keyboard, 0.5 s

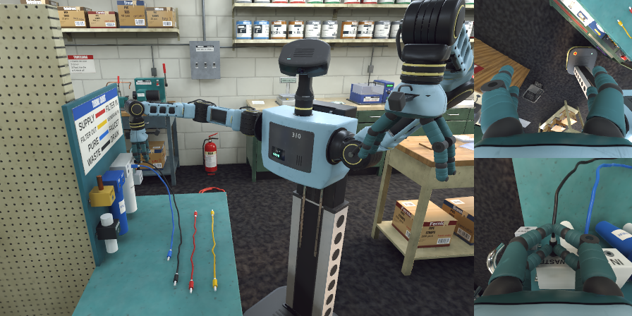R -413 469 1223, 3 100 1, 10 0 -99, 0, tips 19 -6 131, 19 7 131, -19 8 129, -19 -8 129. L 295 195 497, 0 100 0, -65 0 76, 112, tips 19 66 131, 19 -66 131, -19 -66 131, -19 66 131. Base. Camera 724, 0 36 93, 100 0 0

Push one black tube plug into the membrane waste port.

R> z32 thumb 0 -21 2 index 0 22 3 middle 0 15 2 ring 0 -13 2
